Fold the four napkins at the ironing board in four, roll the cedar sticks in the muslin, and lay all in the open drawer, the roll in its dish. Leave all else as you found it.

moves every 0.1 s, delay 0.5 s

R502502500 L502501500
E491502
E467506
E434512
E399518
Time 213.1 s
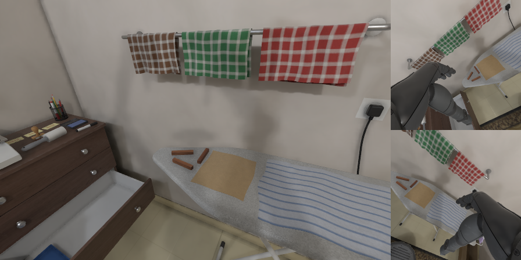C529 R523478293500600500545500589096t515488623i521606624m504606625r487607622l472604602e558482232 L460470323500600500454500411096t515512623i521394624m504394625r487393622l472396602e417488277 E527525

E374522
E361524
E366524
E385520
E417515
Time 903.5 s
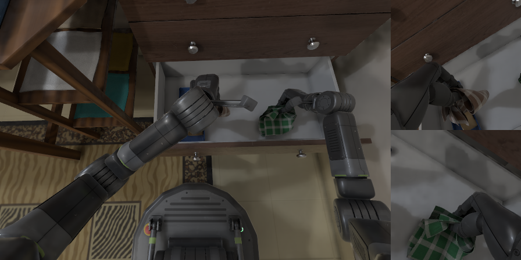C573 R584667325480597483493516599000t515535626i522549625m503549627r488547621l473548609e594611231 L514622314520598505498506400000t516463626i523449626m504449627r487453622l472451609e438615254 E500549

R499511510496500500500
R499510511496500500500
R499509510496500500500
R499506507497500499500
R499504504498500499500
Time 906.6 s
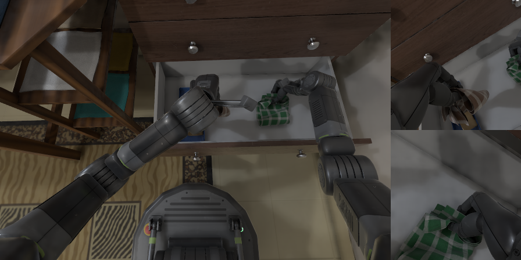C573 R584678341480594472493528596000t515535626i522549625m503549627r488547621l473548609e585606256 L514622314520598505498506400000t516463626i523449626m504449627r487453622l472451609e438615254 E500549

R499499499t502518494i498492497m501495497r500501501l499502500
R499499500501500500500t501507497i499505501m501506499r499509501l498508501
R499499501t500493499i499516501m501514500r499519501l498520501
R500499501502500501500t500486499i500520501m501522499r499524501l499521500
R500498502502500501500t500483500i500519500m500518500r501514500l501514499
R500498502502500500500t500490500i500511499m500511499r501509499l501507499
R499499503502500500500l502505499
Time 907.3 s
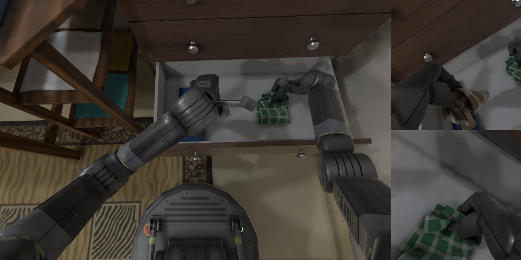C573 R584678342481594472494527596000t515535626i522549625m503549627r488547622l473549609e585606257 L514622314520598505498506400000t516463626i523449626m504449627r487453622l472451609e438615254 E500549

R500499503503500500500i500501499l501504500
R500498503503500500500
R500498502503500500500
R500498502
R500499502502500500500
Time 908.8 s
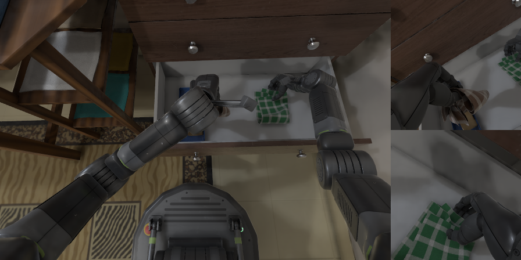C573 R585678348479596483493516598036t515521624i521572626m504572625r487573622l472575609e584605259 L514622314520598505498506400000t516463626i523449626m504449627r487453622l472451609e438614254 E500549

hold
hold
R499499498502500500500
R498499497503500499500
R498499497505500497500
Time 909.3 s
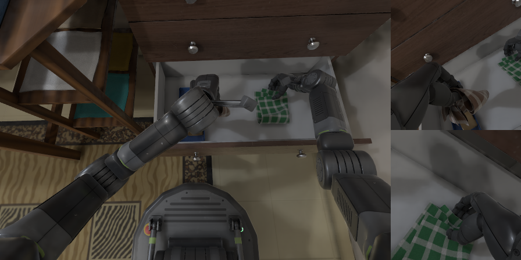C573 R585678349480597485493514599036t515521624i521572626m504572625r487573622l472575609e584605259 L514622314520598505498506400000t516463626i523449626m504449627r487453622l472451609e438615254 E500549

R498498497507501496500
R497499496508501496500
R497499496508501496500
R496499497508501497500
R497499497507501497500
R497499497506500497500
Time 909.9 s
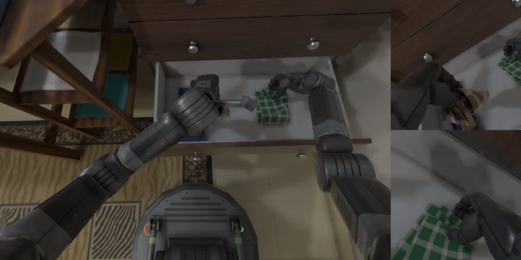C573 R585678349481598489493510599036t515521624i521572626m504572625r487573622l472575609e584607256 L514622314520598505498506400000t516463626i523449626m504449627r487453622l472451609e438614254 E500549

R497499498504500498500
R497499499502500499500
hold
hold
hold
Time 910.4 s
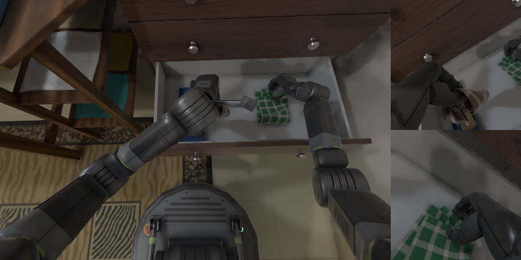C573 R585678349487599503495497600036t515521624i521572626m504572625r487573622l472574609e583611248 L514622314520598505498506400000t516463626i523449626m504449627r487453622l472451609e438615254 E500549

hold
R499500498
hold
R499501498
R498501499
R498501499
R498501499
hold
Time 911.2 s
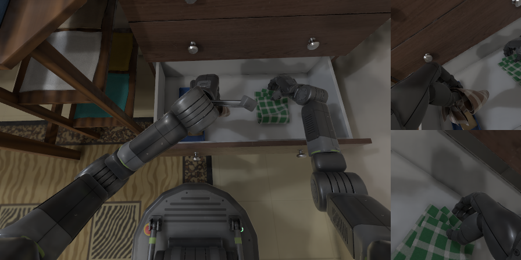C573 R584678349489599507495493600036t515521624i521572626m504572625r487573622l472575609e583612246 L514622314520598505498506400000t516463626i523449626m504449627r487453622l472451609e438615254 E500549

R498501499
R498502498
R498502498
R498502498
R499499499 L499500499
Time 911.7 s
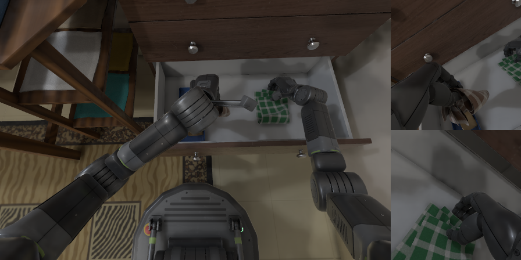C573 R584679349489599506495493600036t515521624i521572626m504572625r487573622l472574609e583612247 L514622314520598505498506400000t516463626i523449626m504449627r487453622l472451609e438615254 E500549

R498499498
Rt500501500
R498499498
hold
hold
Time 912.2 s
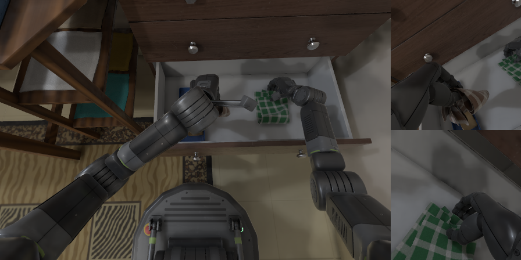C573 R584679349489599506496493600036t515521624i521572626m504572625r487573622l472574609e582612247 L514622314520598505498506400000t516463626i523449626m504449627r487453622l472451609e438615254 E500549

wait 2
R498500499
R498500500
R498500502t500499500
R498500503
R498500504
R498499504
R498499503t500501500
R498499503
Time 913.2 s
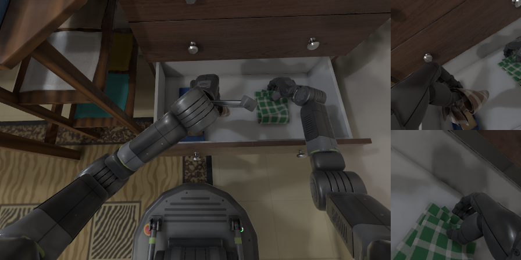C573 R584679349489599506495493600035t515522624i521572626m504572625r487573622l472574609e582612247 L514622314520598505498506400000t516463626i523449626m504449627r487453622l472451609e439615254 E500549

R498499503t500502500
R498499504
R498499503
R498499503
R498499503
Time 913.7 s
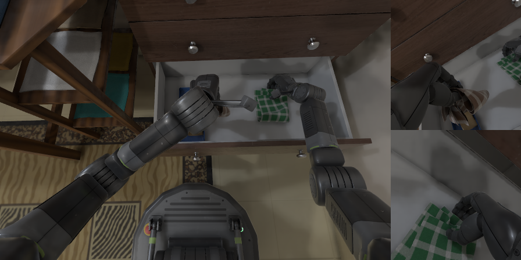C573 R584679352489599506495493600037t515520624i521572626m504572625r487573622l472574609e582611250 L514622314520598505498506400000t516463626i523449626m504449627r487453622l472451609e439615254 E500549

hold
hold
Rt499501500
hold
hold
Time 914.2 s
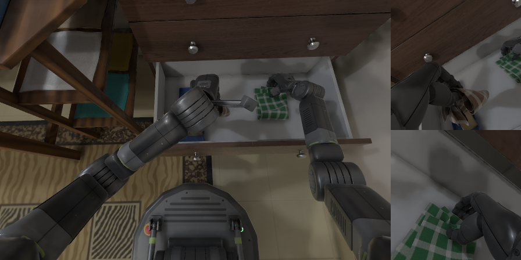C573 R584679354489599506495493600036t515522624i521572626m504572625r487573622l472575609e581610252 L514622314520598505498506400000t516463626i523449626m504449627r487453622l472451609e439615254 E500549

R498494498499500499500t500505500i500495500m500496500r500495500l500496500
R498489497497500499500t500510500i500489500m500490500r500490500l500491500
R498483495495500498500t500511500i500488500m500488500r500488500l500488500
R498481492493500498500t500504499i500498499m500499499r500494500l500494500
R497482488492500498500t501509497i500496498m500498499r500494500l500494500
R496485484493500499500t500502500i500498500m500497500r500498500l500498500
R495488480494500499500t500503499i500496500m500497500r500495500l500495500
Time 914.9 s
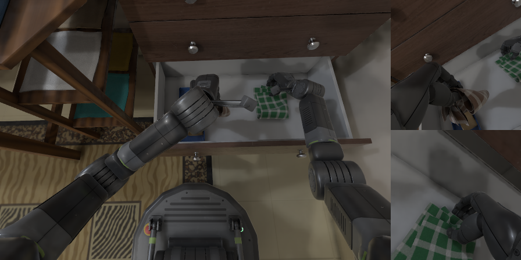C573 R584678354490599505495494600031t515524625i521570626m504571625r487570622l472573609e581610253 L514622314520598505498506400000t516463626i523449626m504449627r487453622l472451609e438614254 E500549

R495491476494500499500t500505499i500495500m500497500
R495493473495500499500t500499501i500499500m500499500r500501500l500501500
R495495472495500499500t500500501
R496497472495500499500t500504499i500498499m500498500
R496499472495500499500t500498500i500501500m500499500
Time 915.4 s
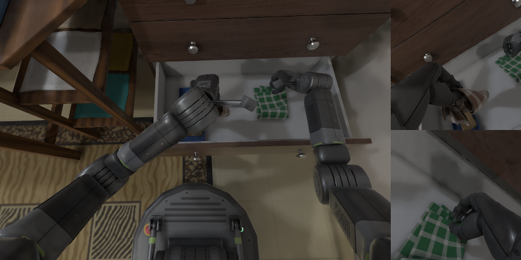C573 R583670349492600494496505600011t515535623i521560625m504562625r487560622l472562609e584610251 L514622314520598505498506400000t516463626i523449626m504449627r487453622l472451609e438615254 E500549

R496503471495500500500
R496506471495500500500
R497509474496500500500t500498501i500501501
R498511478496500500500
R499514484
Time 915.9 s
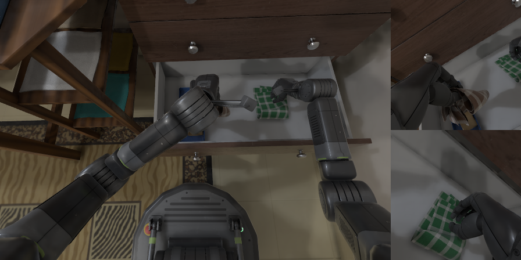C573 R582667335494599486496514599005t515538623i521557624m504559625r487560622l472562610e587612241 L514622314520598505498506400000t516463626i523449626m504449627r487453622l472451609e438615254 E500549

R499516490
R499516494
R499513497
R499508498
hold
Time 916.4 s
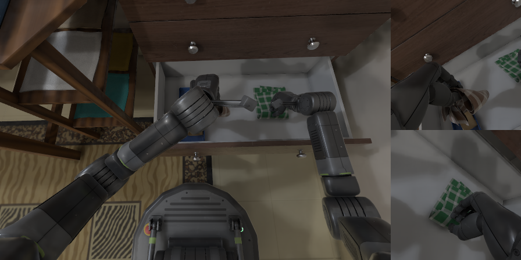C573 R581671322494598479497521598010t515534624i521559626m504559625r487560622l472562610e589614232 L514622314520598505498506400000t516463626i523449626m504449627r487453622l472451609e438615254 E500549

hold
hold
R499501501
R499502504499500500500
R498502507
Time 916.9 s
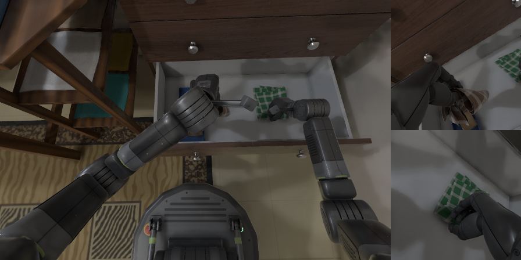C573 R581677320494597478497522598010t515534624i521559626m504559625r487560622l472562610e588615230 L514622314520598505498506400000t516463626i523449626m504449627r487453622l472451609e438615254 E500549

R498502509
R498502510
R499501511502499500500
R499500512
R499499512503500500500
R498499512
R499500512502500500500
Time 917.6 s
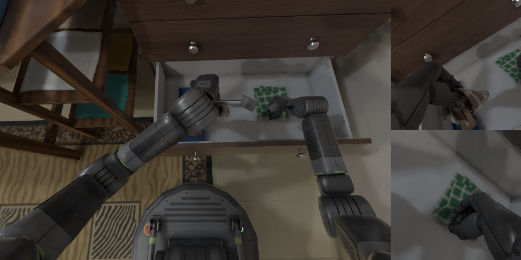C573 R580678323494597477497523597010t515534624i521559626m504559625r487560622l472562610e587614233 L514622314520598505498506400000t516463626i523449626m504449627r487453622l472451609e438615254 E500549

R499500512503500500500
R499500512503500500500
R499500512503500500500
R499499513
R498499512502500500500
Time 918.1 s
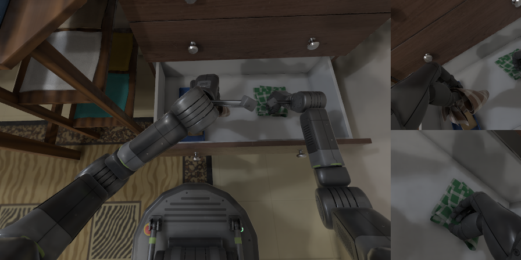C573 R580678329494598480496519598010t515534624i521559626m504559625r487560622l472562610e585614238 L514622314520598505498506400000t516463626i523449626m504449627r487453622l472451609e438615254 E500549

R498499512503500500500
R499500512503500500500
R499500512504500500500
R499500511504500500500
R498499511505500500500
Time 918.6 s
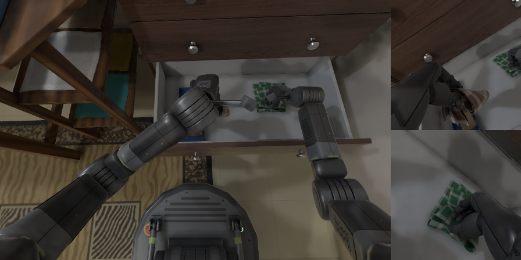C573 R580679336494599484496515599010t515534624i521559626m504559625r487560622l472562610e584613243 L514622314520598505498506400000t516463626i523449626m504449627r487453622l472451609e438615254 E500549

R499499511505500500500
R498499512505500500500
R499500512504500499500
R498499511504500499500
R499499510505500500500
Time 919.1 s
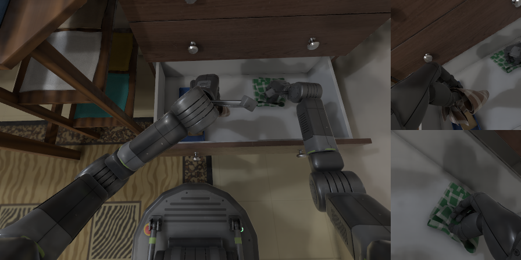C573 R580679343493599490496510599010t515534624i521559626m504559625r487560622l472562610e582612247 L514622314520598505498506400000t516463626i523449626m504449627r487453622l472451609e438615254 E500549

R499499509505500500500
R499500507
R498500504502500500500
R498499502
hold
